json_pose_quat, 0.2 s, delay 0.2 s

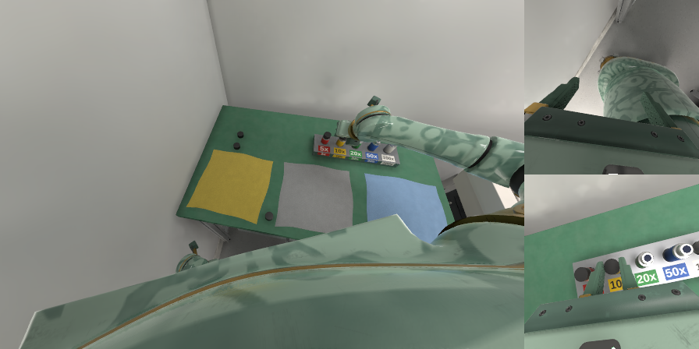R 481 -419 855, 52 -26 -82, -45 -89 0, 26. L 178 183 560, 0 1 -100, 0 -100 -1, 110. Base. Camera 130 -16 1352, 46 -12 -88, -24 -97 0
{"right": {"position": [0.481, -0.419, 0.855], "rotation": [0.071, 0.928, -0.218, 0.294], "gripper": 0.026}, "left": {"position": [0.178, 0.183, 0.560], "rotation": [0.003, -1.000, 0.001, 0.001], "gripper": 0.110}, "base": [0.000, 0.000, 0.000]}

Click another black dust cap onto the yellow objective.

{"right": {"position": [0.481, -0.419, 0.847], "rotation": [0.070, 0.928, -0.218, 0.294], "gripper": 0.001}, "left": {"position": [0.178, 0.183, 0.559]}}
